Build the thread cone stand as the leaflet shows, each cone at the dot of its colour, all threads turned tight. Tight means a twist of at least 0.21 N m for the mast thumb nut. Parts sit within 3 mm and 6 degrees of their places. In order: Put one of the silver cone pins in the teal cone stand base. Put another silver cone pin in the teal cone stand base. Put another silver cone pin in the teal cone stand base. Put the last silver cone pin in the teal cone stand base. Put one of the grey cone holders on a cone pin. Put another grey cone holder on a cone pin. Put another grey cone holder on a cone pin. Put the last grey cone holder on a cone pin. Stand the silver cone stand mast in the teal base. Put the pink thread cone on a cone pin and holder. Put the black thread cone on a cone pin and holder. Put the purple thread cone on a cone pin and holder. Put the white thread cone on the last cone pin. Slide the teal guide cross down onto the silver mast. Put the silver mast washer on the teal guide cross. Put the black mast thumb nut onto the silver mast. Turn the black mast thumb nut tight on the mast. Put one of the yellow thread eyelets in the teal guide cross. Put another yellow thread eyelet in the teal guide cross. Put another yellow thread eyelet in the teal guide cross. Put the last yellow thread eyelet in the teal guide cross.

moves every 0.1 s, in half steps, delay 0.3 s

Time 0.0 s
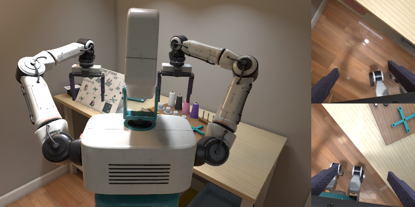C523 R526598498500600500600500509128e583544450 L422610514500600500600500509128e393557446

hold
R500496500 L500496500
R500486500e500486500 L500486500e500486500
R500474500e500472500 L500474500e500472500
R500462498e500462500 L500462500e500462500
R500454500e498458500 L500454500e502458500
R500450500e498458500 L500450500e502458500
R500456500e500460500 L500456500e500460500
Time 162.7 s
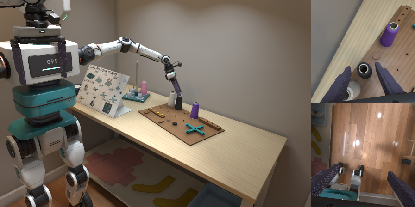C523 R409561437500600500437500422128e336506430 L552640639546588493485500401063e450558633

L500512500
L500510500
L500510500500502498500
L500510500
L500510500
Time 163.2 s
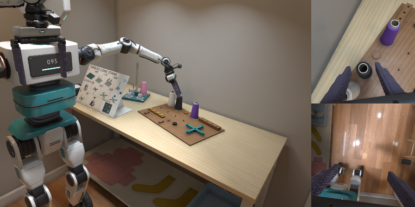C523 R409561437500600500437500422128e336506430 L552643639546588493486500401063e450559633

L500512500
L500512500
L500510500
L500510500
L500512500
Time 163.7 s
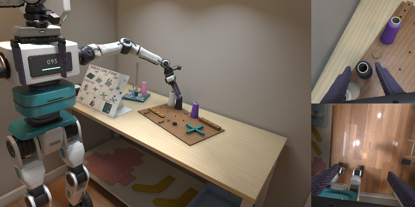C523 R409561437500600500437500422128e336506430 L552647639547588493485500401063e451560633

L500512500
L500508500
L500504500
hold
hold
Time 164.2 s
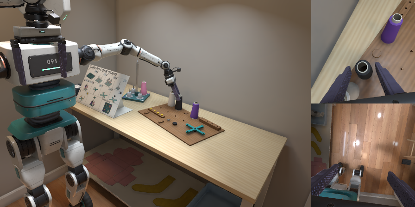C523 R409561437500600500437500422128e336506430 L552650639547588492485500401063e452562632

L500500500500500500460
L500500500500500500460
L500498500500500500460
L500498500500500500460
L500500500500500500490
L500500500500500500490
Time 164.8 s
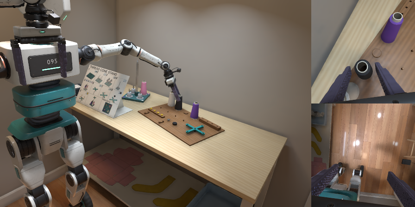C523 R409561437500600500437500422128e336506430 L552650639547588493485500401056e452562632

L500500500500500500490
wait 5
L500470502
L500438502
L500410500
L500390498e478470512
L500378500e478472510
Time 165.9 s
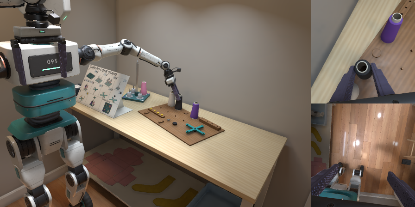C523 R410561437500600500437500422128e336506430 L552648639547588493485500401041e451561633

L500376500e484470504
L500376500
L500374502
L494376506
L486378510
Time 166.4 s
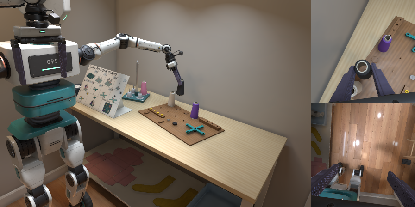C523 R409561437500600500437500422128e336506430 L552617639547588493485500401041e446552635

L472384520
L455392535
L433412549
L417436561
L407462570
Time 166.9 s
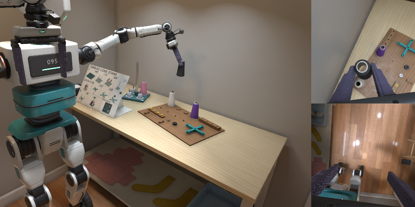C523 R410561437500600500437500422128e336506430 L548583642546588493485500401041e445543633

L401482572
L397494574e429514533
L397500574
L397502574
L397500574
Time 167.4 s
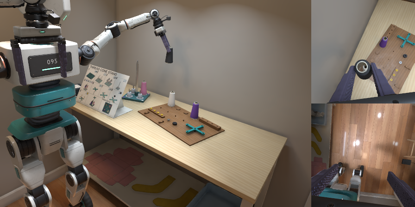C523 R410561437500600500437500422128e336506430 L525567659548588493485500401041e428538639

L399500574
L399500572
L397500572
L397502572
L401514570
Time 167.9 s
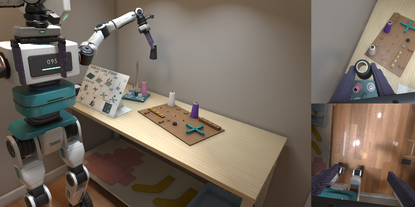C523 R409561437500600500437500422128e336506430 L496567680547588493485500401041e410541645

L407532568
L425566555500498502500
L445596539e460564513
L468614521
L488620506
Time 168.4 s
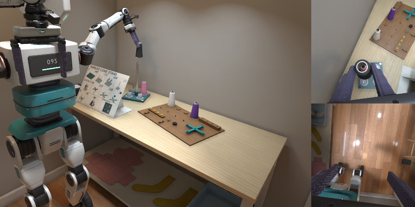C523 R409561437500600500437500422128e336506430 L468571700547588492484500401041e402543646

L498622500
L500622500500500500500
L500616500
L500606500
L500582498e496550494
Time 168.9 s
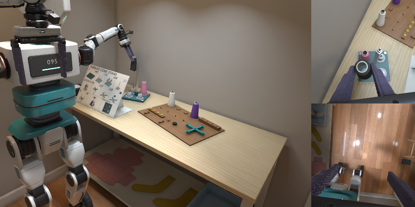C523 R409561437500600500437500422128e336506430 L460603706547588493485500401041e391563648

L498556498
L498528500
hold
hold
hold
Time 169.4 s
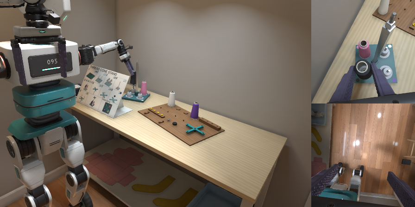C523 R410561437500600500437500422128e336506430 L460629705547588493485499401041e389578647

hold
hold
L502498500
hold
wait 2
L500516500
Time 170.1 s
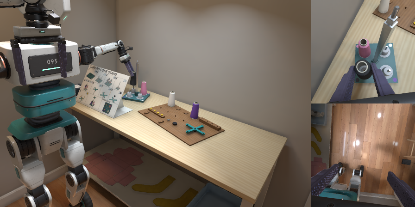C523 R409561437500600500437500422128e336506430 L460630705547588493485499401041e389578647

L502536500
L502548502
L500552502
L498548500
L498540500
L500530500
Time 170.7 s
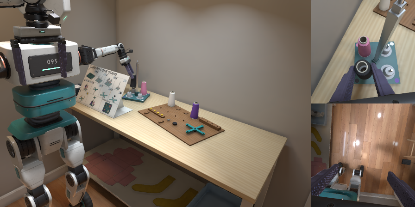C523 R410561437500600500437500422128e336506430 L461636706547588492485499401041e390581647

L500522500
L500510500
hold
hold
L500500500500502500521
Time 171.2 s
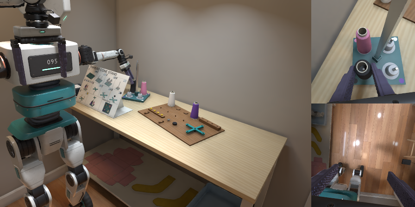C523 R410561437500600500437500422128e336506430 L460647706547588493485499401041e391586646

hold
hold
hold
hold
hold
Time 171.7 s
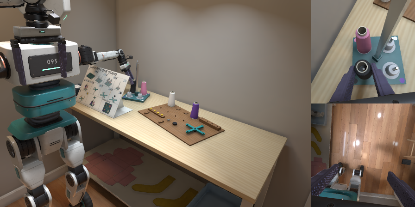C523 R409561437500600500437500422128e336506430 L460647706547588492484500401041e391586646

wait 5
L498502500
hold
hold
hold
L500476498
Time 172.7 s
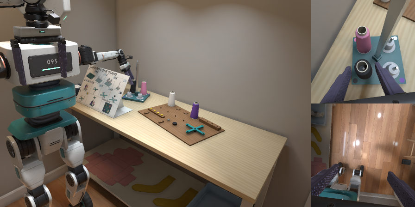C523 R409561437500600500437500422128e336506430 L460647706547588492485499401062e391586646

L500450498
L502426496
L508412490500506500500e496466504
L521414470500528500500
L533424449500548500500
L541430439500556500500
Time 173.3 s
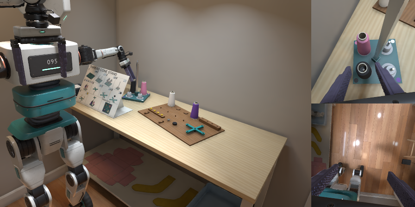C523 R409561437500600500437500422128e336506430 L460637705547588493485500401062e389581647

L541432435500558500500
L541432435500560500500
L541432435498560500500
L541432437498558500500
L539434441500554500500e574440485
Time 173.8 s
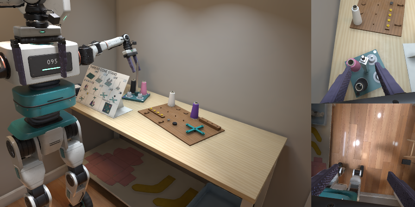C523 R409561437500600500437500422128e336506430 L469616692539588475445500416062e399570649

L531444449500546500500e564442481
L523458462500536500500
L514478480500520498500
L506494494
L500498500498500500500
